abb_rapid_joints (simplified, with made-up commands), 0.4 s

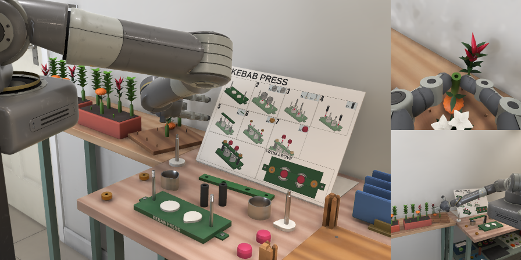R joints 51 99 64 99 4 -35 13, 806 76 97, 85 31 -42, 35 -94 0, 8, tips 0 -17 176, 30 122 159, 0 15 178, -30 123 158. Torso joints 934. Camera -544 -671 583, 85 41 -34, 44 -90 1
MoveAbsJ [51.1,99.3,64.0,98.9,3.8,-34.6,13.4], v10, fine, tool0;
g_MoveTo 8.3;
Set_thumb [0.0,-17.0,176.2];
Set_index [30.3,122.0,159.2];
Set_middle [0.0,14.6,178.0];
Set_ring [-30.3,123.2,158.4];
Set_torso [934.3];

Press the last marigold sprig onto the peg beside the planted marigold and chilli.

MoveAbsJ [51.2,94.3,64.9,102.2,9.2,-35.9,12.3], v100, fine, tool0;
g_MoveTo 0.0;
Set_thumb [0.0,-10.4,173.3];
Set_index [30.3,109.9,168.7];
Set_middle [0.0,3.5,173.9];
Set_ring [-30.3,108.6,169.4];
